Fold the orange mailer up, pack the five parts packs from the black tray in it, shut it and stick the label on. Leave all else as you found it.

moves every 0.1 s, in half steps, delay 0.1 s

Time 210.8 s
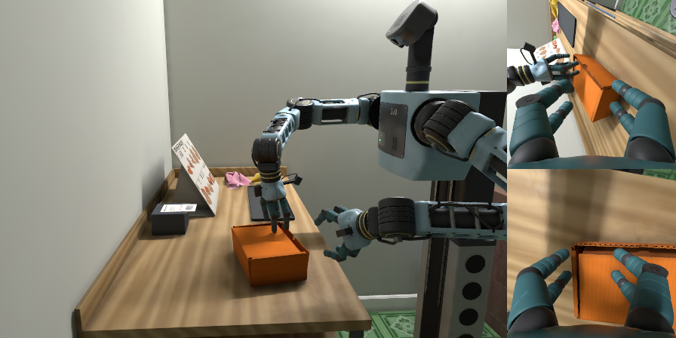C512 R512594518512598514525510404060t519462631i519538631m481538631r481461631e535520579 L540583464460548578526588460056t519536631i519464631m481464631r481537631e638551414

hold
hold
Rm500499500
L500500504
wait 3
R499476518494508504500t500506500i500494500m500493500r500506500 L476494495486506497500t500495500i500506500m500506500r500494500
R494454534491516509500t500512500i500488500m500488500r500512500 L451488491471512492500i500510500m500510500r500489500
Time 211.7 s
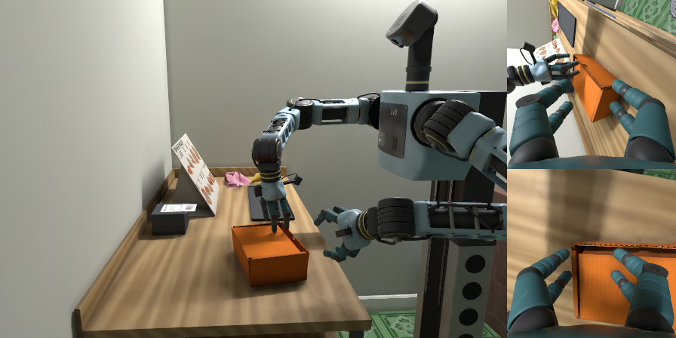C512 R512594518512598514525510404060t519462631i519538631m481538631r481461631e535520579 L540584465460548578526588460056t519536631i519464631m481464631r481537631e638551414

R489444555483526515500t500512500i500488500m500488500r500512500e502458592 L427484486459516490500t500495500i500505500m500505500r500494500
R486454569477534519500t500504499i500494499m500494499r500506499e509462612 L419482485455518489500t500495500i500505500m500506500r500495500
R485466577475538522500t500512497i500481495m500481495r500519495e518470621 L417480483453518489500t500495500i500503500r500497500
R483472577473540524500t500505499i500493499m500494499r500506499e525478619 L417480481453518489500t500498500i500505499m500505499r500495499
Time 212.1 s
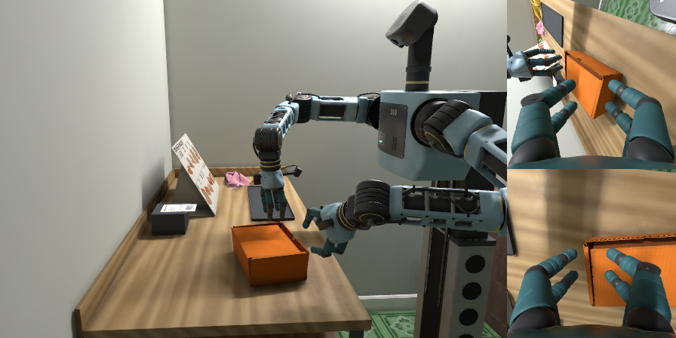C512 R510588524507600506514505401038t519473631i519528631m481527631r481472631e535515590 L531583463469562572526579444044t519530631i519471631m481470631r481529631e623544404

R481478573473540524500t500511498i500485496m500485496r500515496e533484614 L416480475451516489500t500491498i500516496m500516496r500484496
R476482568473540524500t500496502i500507502m500507502r500494502 L414482473451514489500t500496500i500506499m500507499r500494499
R472486562473540524500 L412482477451514489500t500500501i500498501m500498501r500502501
R468488558473540524500 L417482487455516491500t500503501
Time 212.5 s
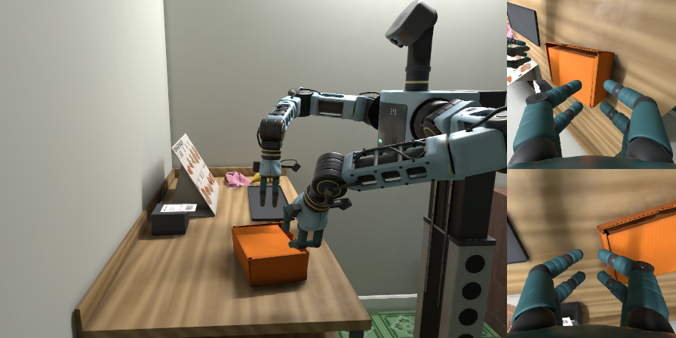C512 R507584535493599492493491401019t519481629i519516629m481516628r481484628e540512609 L519580459480580557524560424026t519523630i519481629m481481629r481519629e597512398

R463490552473540524500 L440486496468514494500
R461492547471540524500t500499500 Lm500497500
R458494541471540524500
R456496537473540524500
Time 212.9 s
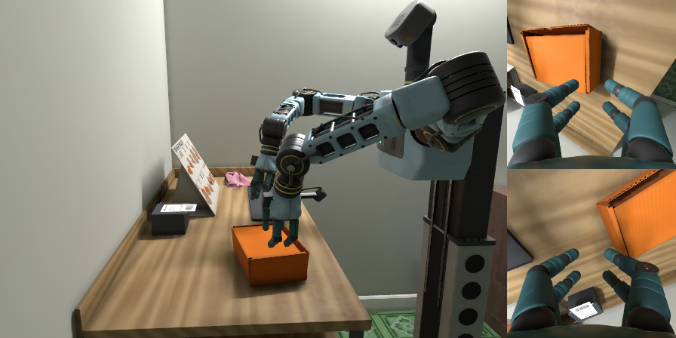C512 R501582543478596481474475407034t519475631i519525631m481525631r481475631e546513621 L508579457487590542520543412035t519526631i519475631m481475631r481525631e580497407

R454498535473540524500 L502498500
R452500533474540526500
R452500533474540526500
R452500531474540526500
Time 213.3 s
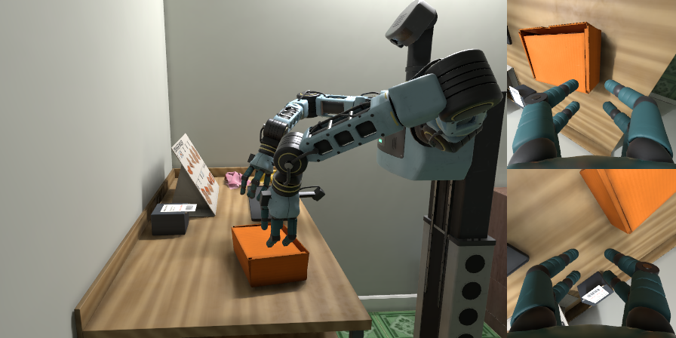C512 R493582549461589474459459419035t519475631i519526631m481525631r481475631e551516628 L508578456487590541520543412035t519526631i519474631m481474631r481526631e579497407

R452500531474540526500
R452500531474540526500e515526515
R452500531474540526500e513526513
R452500531474540526500e511530509 Le496494504
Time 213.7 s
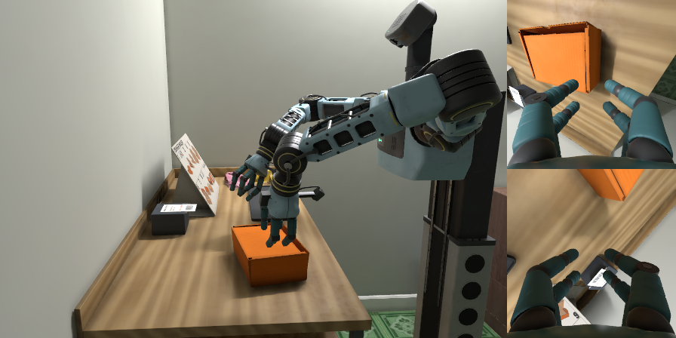C512 R485582553444579473450442435035t519475631i519526631m481525631r481475631e554520632 L507578456487590541520543412035t519526631i519474631m481474631r481526631e579497407

R452500531474540526500e508536505
R452500529474542526500e506538504
R452500531472542528500e504538500
R452500529472542528500e502542496
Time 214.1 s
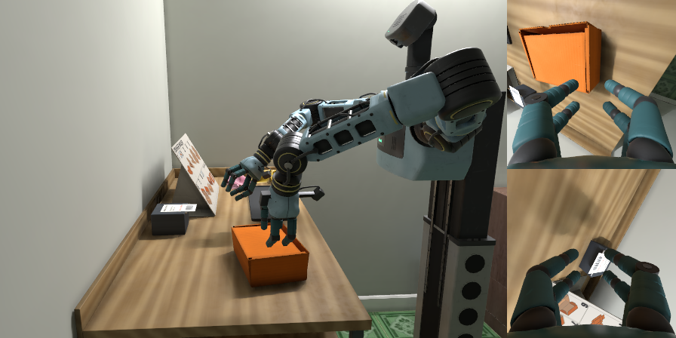C512 R476582558430567476446428456035t519475631i519526631m481525631r481475631e556524633 L507578457487590541520543412035t519526631i519474631m481474631r481526631e579496408

R452500529474540528500
R450500529474540526500
R450500529474540526500
R454500527474540526500
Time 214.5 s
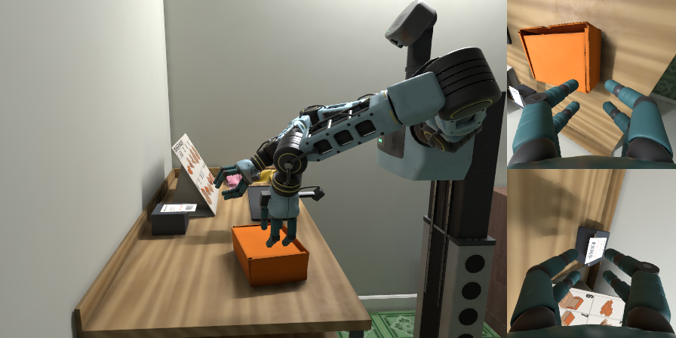C512 R468582563417554485450416479035t519475631i519526631m481525631r481475631e556530632 L507578456487590541520543412035t519526631i519474631m481474631r481526631e579496408

R467500520481530519500
R483500511
hold
hold
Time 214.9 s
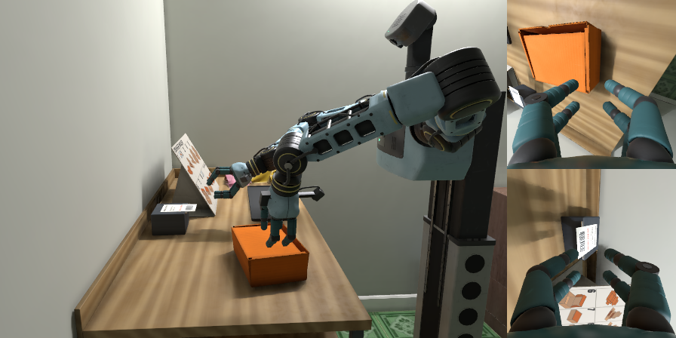C512 R462582566410543494457410496035t519475631i519526631m481525631r481475631e555536629 L507579456487590541520543412035t519526631i519474631m481474631r481526631e579496408

R500498502
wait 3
R502498500
R502498498 L504498500
hold
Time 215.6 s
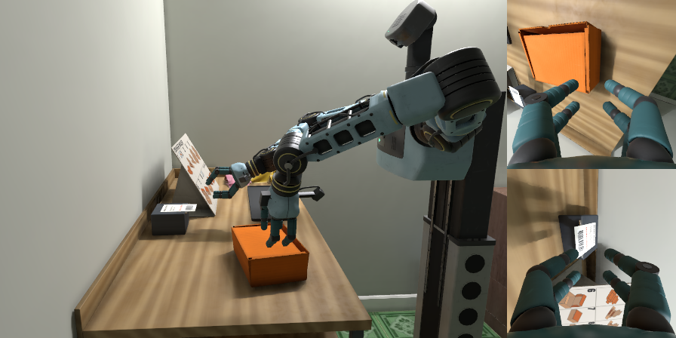C512 R461582567410543495458410497035t519475631i519526631m481525631r481475631e555536629 L507579456487590541520543412035t519526631i519474631m481474631r481526631e579496408

hold
hold
hold
R488526499499500516500
R476554495498500532500
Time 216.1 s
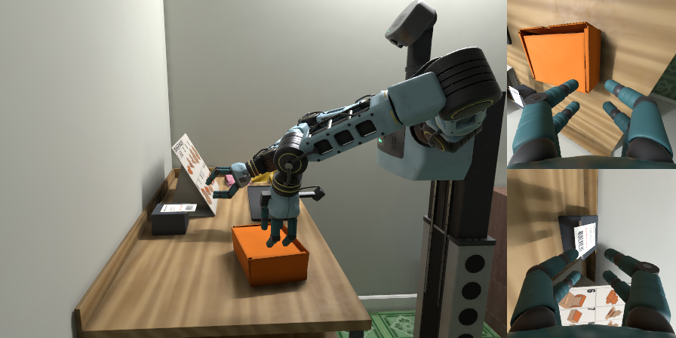C512 R461582566410543495458410497035t519475631i519526631m481525631r481475631e554536629 L508578456487590541520543412035t519526631i519474631m481474631r481526631e579496408

R465580490497500544500e493578448
R461588488497498548500
R459576487497498542500
R455558489498498534500
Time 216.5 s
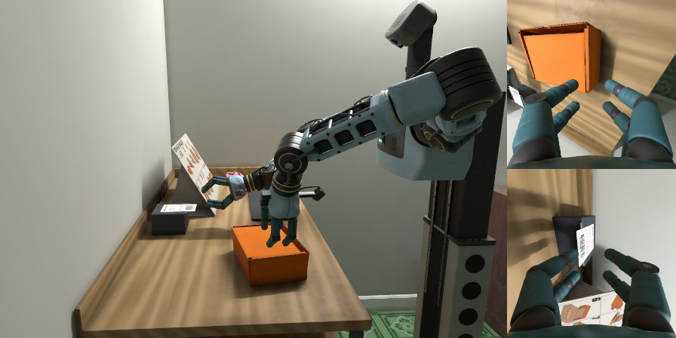C512 R456591566403525495475403499035t519475631i519526631m481525631r481475631e553546623 L508578456487590541520543412035t519526631i519474631m481474631r481526631e579496408

R453536491499498522500
R454520495499498514500
R466510498
hold
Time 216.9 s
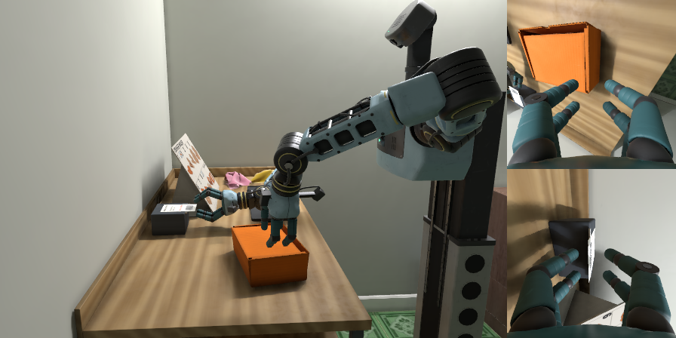C512 R448598564401510494490401499035t519475631i519526631m481525631r481475631e552554613 L508578456487590541520543412035t519526631i519474631m481474631r481526631e579496408

R494500500500500502500
hold
hold
hold
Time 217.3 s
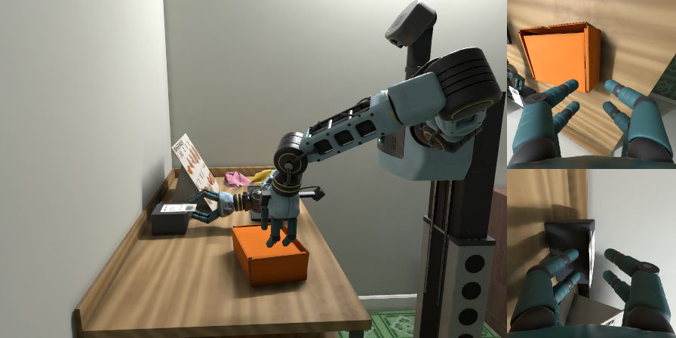C512 R446598564401509494491400499035t519475631i519526631m481525631r481475631e551554610 L508578456487590541520543412035t519526631i519474631m481474631r481526631e579496408

Rt500506500i500495500m500495500r500505500
hold
Rt500506500i500495500
Rt500506500i500495500m500495500r500505500
Rt500506500i500495500m500495500r500505500
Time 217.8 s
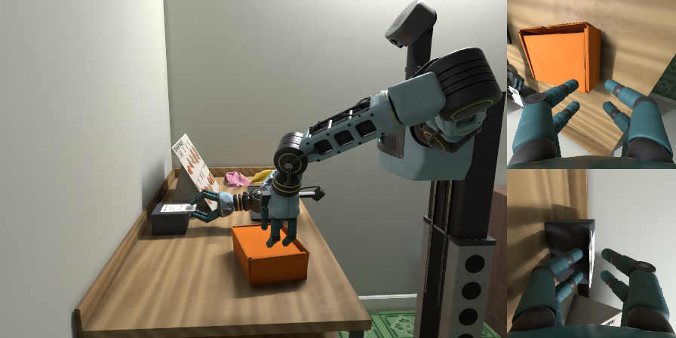C512 R446598564401509494491400499024t519481631i519521631m481521631r481479631e551555610 L508578456487590541520543412035t519526631i519474631m481474631r481526631e579496408

Rt500506500i500495500
Rt500506500i500495500m500495500r500505500
Rt500506500i500495500m500495500r500505500
Rt500506500i500495500
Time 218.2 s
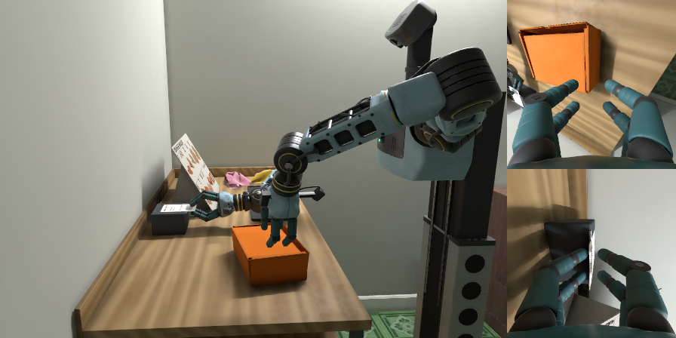C512 R446598564401509494491400499011t519488631i519516631m481516631r481485631e551555610 L508578456487590541520543412035t519526631i519474631m481474631r481526631e579496408

Rt500506500i500495500m500495500r500505500
Rt500505500i500495500m500495500r500505500
Ri500495500
Ri500495500m500495500r500505500
